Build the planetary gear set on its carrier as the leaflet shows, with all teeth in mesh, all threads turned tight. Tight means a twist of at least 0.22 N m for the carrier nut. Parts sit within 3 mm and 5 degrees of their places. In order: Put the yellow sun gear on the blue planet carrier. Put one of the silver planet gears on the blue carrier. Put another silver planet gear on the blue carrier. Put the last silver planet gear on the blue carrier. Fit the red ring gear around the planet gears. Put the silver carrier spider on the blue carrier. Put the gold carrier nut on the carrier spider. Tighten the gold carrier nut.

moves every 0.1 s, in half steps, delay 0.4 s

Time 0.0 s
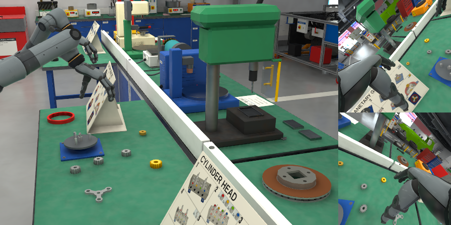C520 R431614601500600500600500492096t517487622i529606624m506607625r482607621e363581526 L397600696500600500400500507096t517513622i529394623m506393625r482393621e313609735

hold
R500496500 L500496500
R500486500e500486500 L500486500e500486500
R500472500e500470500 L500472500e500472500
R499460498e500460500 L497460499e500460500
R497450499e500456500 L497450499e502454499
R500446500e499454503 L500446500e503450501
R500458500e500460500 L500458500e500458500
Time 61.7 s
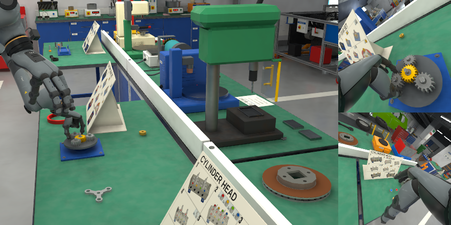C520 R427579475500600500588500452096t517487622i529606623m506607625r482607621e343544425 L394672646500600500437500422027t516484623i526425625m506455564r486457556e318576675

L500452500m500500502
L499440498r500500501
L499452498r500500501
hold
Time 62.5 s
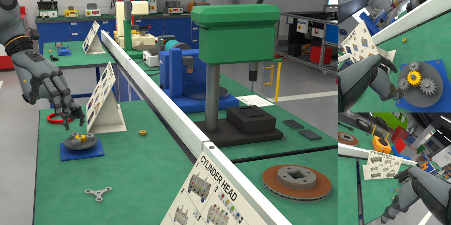C520 R427579475500600500588500452096t517487622i529606623m506607625r482607621e343544425 L394660646500600500437500422032t517487623i526421625m506456575r487460566e321560674

hold
L500498500t500503501i500495501m500500505r500500501
Lt500511501i501487501m500496522r500502515
Lt500520500i502478500m500473543r500489540
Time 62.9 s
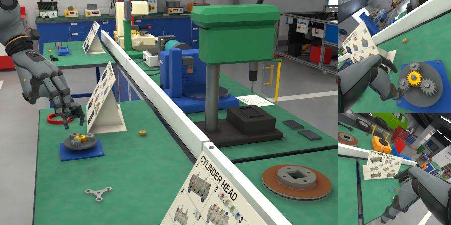C520 R427579476500600500588500452096t517487622i529606623m506607625r482607621e343544425 L394660646500600500437500422032t517487623i526421625m506456575r487460567e322559674

Lt500522498i502479498m500448544r497450552
Li501486497m500442526r495434538
Lm500465507r495445514
Lm500481499r498477500
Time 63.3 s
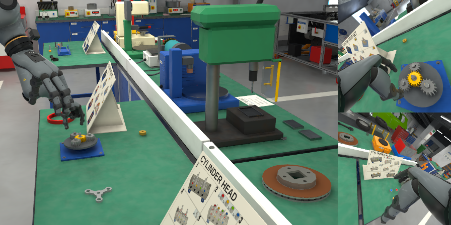C520 R427579475500600500588500452096t517487622i529606623m506607625r482607621e343544425 L394660646500600500437500422038t517491624i527416626m506457582r487461570e322559674

Lr499491498
Lm500495500
hold
Lr500499500
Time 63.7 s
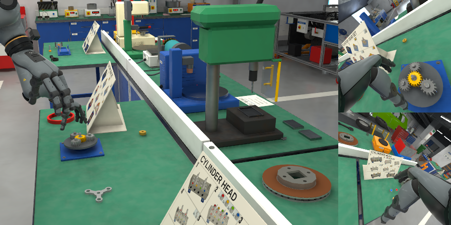C520 R427579475500600500588500452096t517487622i529606623m506607625r482607621e343544425 L394660646500600500437500422096t517512622i529394624m506400625r483402623e322559674

hold
hold
hold
L501484502t500497501i500503501m500504500r500504500
L504466507500502500500t500492502i499508501m500509500r501509500
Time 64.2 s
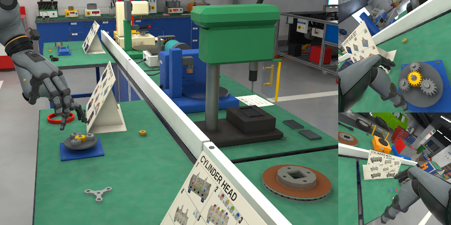C520 R427579475500600500588500452096t517487622i529606623m506607625r482607621e343544425 L394660646500600500437500422096t517513622i529394623m506393625r482393621e322559674

L515450521500508500500t500489501i499511501m500512500r501512500
L525438539500514500500t500488501i499512500m500512500r501512500
L534434557500518500500t500488500i499511500m500512500r501512500
L537436574500520500500t500488500i499512500m500512500r501512500
L533442587500520500500t500488500i499512500m500512500r501512500
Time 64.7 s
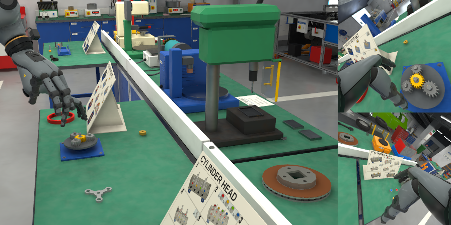C520 R427579476500600500588500452096t517487622i529606623m506607625r482607621e343544425 L395656647500600500437500423096t517510623i529398625m506397625r482397621e324551672

L528450595500520500500t500488500i499512500m500512500r501512500
L521460597500520500500t500489500i499512500m500512500r501512500
L513466597500520500500t500491500i499511500m500512500r501511500
L504470600500520500500t500491500i499505500m500505500r500505500
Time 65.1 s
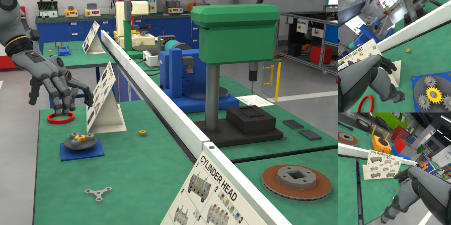C520 R427579475500600500588500452096t517487622i529606623m506607625r482607621e343544425 L403641660500600500426500433062t517493624i527415625m506414625r484415621e328525657

L493476602499520498500t500498500i500503500m500504500r500503500
L480484603499520498500t500497500
L465492602502522499500t500498499i500503499
L452504596502520499500t500492498i500506499m500503499
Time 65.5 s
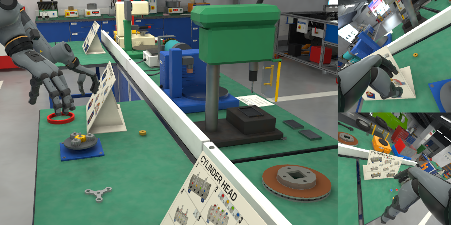C520 R427579475500600500588500452096t517487622i529606623m506607625r482607621e343544425 L407632682500600500416500445036t517481624i526429625m506428625r485429621e325521654

L444514587500520500500t500498500i500501500m500501500
L437526577500520500500i500498500
L432536570500520500500
L432550561500520500500i500498500m500499500
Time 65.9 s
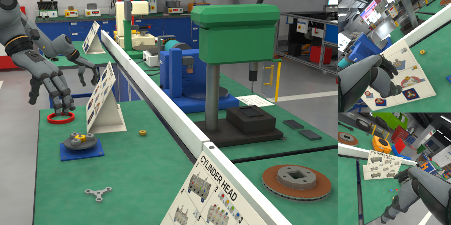C520 R427579475500600500588500452096t517487622i529606623m506607625r482607621e343544425 L403629702500600500409500458030t517477624i526431625m506430625r485430621e318527659

L431562553502520499500
L437574542502520499500
L445582533500520500500
L453590523500520500500
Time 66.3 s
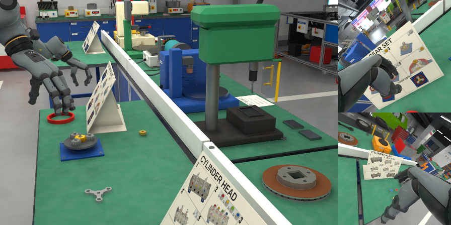C520 R427579475500600500588500452096t517487622i529606623m506607625r482607621e343544425 L387636721500600499403500475028t517475624i526431624m506431625r485430621e313536665

L464596517503520501500
L477594512503518501500
L485582506501514502500
L492560502501508502500
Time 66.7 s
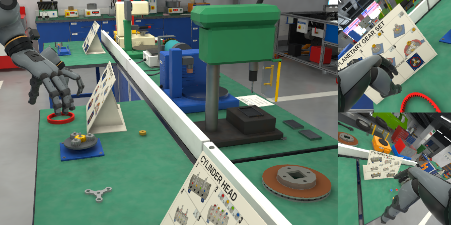C520 R427579475500600500588500452096t517487622i529606623m506607625r482607621e343544425 L374653730501600499400500490028t517475624i526431624m506431624r485430621e317547670

L497538499
L499518498502500499500
hold
L500500500
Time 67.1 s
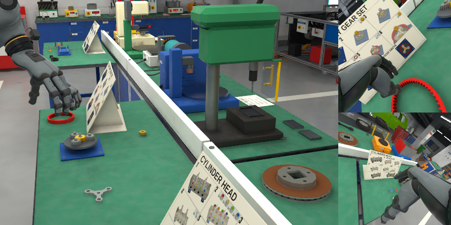C520 R427579475500600500588500452096t517487622i529606623m506607625r482607621e343544425 L369671732500600499400500502028t517475624i526431624m506431624r485430621e326563674

hold
L500502500
L505516497
L509532495499500503500
L507538496
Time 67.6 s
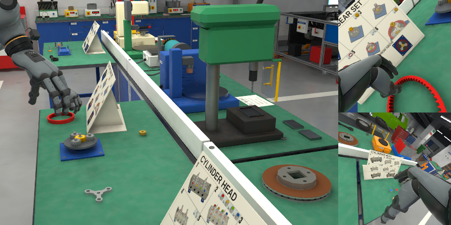C520 R427579475500600500588500452096t517487622i529606623m506607625r482607621e343544425 L369676732501600500400501503028t517475624i526431624m506431624r485430621e327568675

L503534501e518532499
L501520502
L502506499
hold
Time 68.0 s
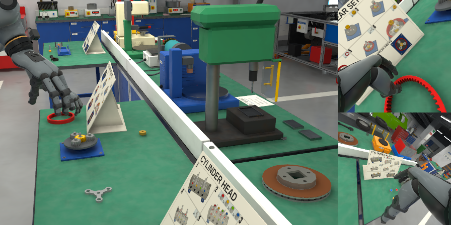C520 R427579475500600500588500452096t517487622i529606623m506607625r482607621e343544425 L370679731500600500400500503028t517475624i526431624m506431624r485430621e328571675

Lt500497500i500502500m500503500r500503500
Lt500495500i500504500m500505500r500505500
Lt500495500r500505500
Lt500495500i500504500m500505500r500505500
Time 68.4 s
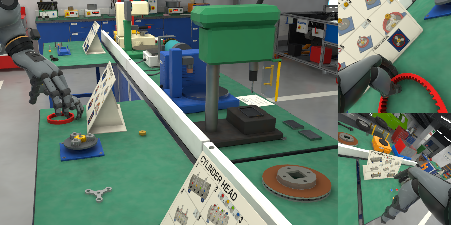C520 R427579476500600500588500452096t517487622i529606623m506607625r482607621e343543425 L370685731499600499400499503028t517475624i526431624m506431624r485430621e330575674

Li500504500m500504500r500504500
Li500504500
Lt500498499i500501500m500501500
Lt501491497i500503499m500502499
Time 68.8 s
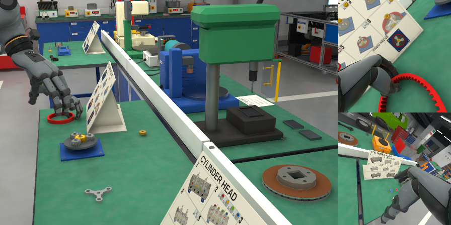C520 R427579475500600500588500452096t517487622i529606623m506607625r482607621e343543425 L370685731499600500400499503021t517471624i525434624m506435625r486435621e330575674

Lt500497500i500504500m500503500r500503500
Lt500501501m500505500r500505500
Lt500498500i500501500m500501500
Lt502480492i499508496m500504497
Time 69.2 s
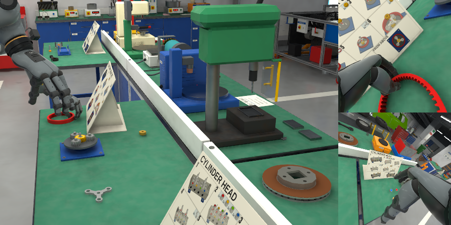C520 R427579475500600500588500452096t517487622i529606623m506607625r482607621e343543425 L370684731499600500400499503014t517468624i525438624m506438625r486438621e330575674

Lt505466483i499516492m500508495
Lt506464480i498519491m500510495
Li498520491m500512495
Lt506467482r500501500
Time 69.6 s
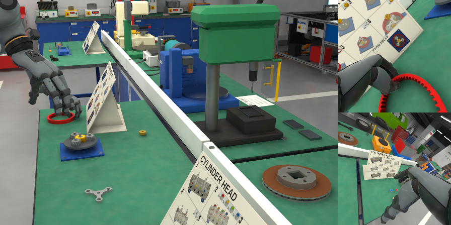C520 R427579475500600500588500452096t517487622i529606623m506607625r482607621e343543425 L371684731499600500400499503010t517467624i525440625m506441625r486442621e330575674

Li498521491
hold
Lt506469484i498519492
L500496500t505475488i499515494m500509496
L498488501499500494500t505477490i499514495
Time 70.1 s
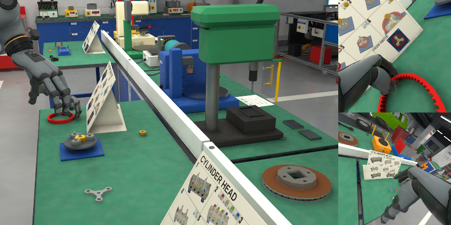C520 R427579475500600500588500452096t517487622i529606623m506607625r482607621e343543425 L370685731499600500400499503006t516462622i525440624m506440624r487443621e330575674

L496474500499500487500t505475488i499516494m500510496
L487456501501500478500t506471486i499518493
L478442499501500471500t506469484i498519492m500511495
L467434499498500466500t507466481i498521490m500512494
L461434500497500464500
L457442502498500466500i498520491
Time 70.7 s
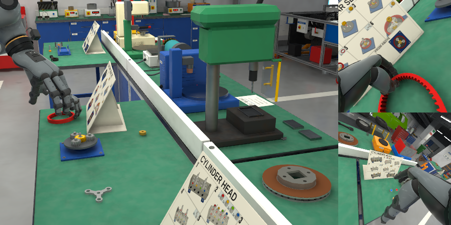C520 R428579476500600500588500452096t517487622i529606623m506607625r482607621e343543425 L370682731504600499400505503006t516462622i525440624m506440624r487444621e329574674

L457450502499500468500m500511496
L468458498498500478500
L484462489500502488500
L506458464500508496500
